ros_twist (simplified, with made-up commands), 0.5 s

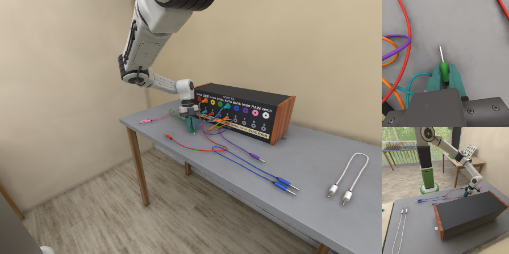R 662 294 858, -12 -23 -97, -87 50 -1, 17. Base. Camera 29 -272 1289, 67 60 -45, 65 -76 -3

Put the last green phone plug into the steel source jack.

twist: {linear: {x: -0.002, y: -0.001, z: 0.024}, angular: {x: 0.00, y: 0.00, z: 0.00}}
gripper: {position: 0.000}
cmd_vel: {linear: {x: 0.000, y: 0.000}, angular: {z: 0.000}}
